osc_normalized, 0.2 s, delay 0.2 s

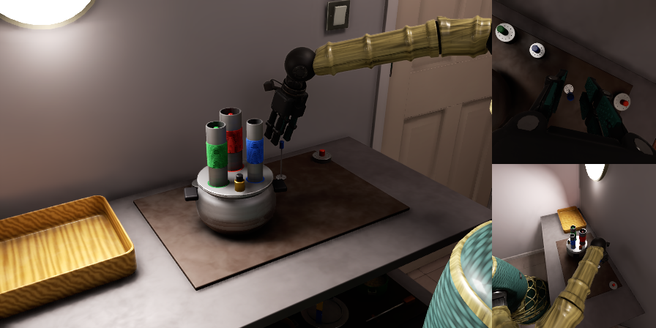R 844 -266 147, 35 -1 -94, -5 -100 -1, 35. Base. Camera -68 653 702, 67 -59 -45, -66 -75 -2

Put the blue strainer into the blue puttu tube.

[0.001, -0.002, 0.001, 0.000, 0.000, 0.000, 1.00, 0.000, 0.000, 0.000]
